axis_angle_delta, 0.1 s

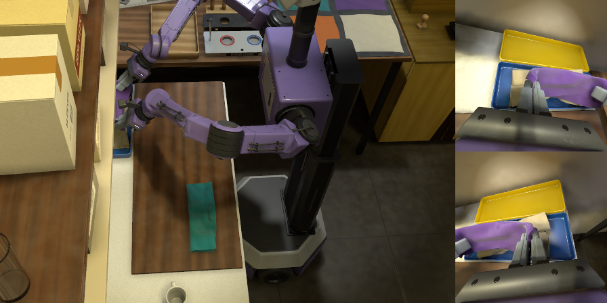R 631 -127 87, 69 19 -70, 13 -98 -14, 10. L 632 49 87, 69 -19 -70, -14 -98 13, 5. Base. Camera 452 1223 1540, -10 -58 -81, -99 9 6

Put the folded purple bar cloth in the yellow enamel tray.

right position: 4.2 -0.2 0.0; rotation: 0.11 -0.99 0.00 2.1; gripper: 0.7
left position: 4.2 -0.1 0.0; rotation: -0.14 -0.99 0.00 2.0; gripper: 0.5
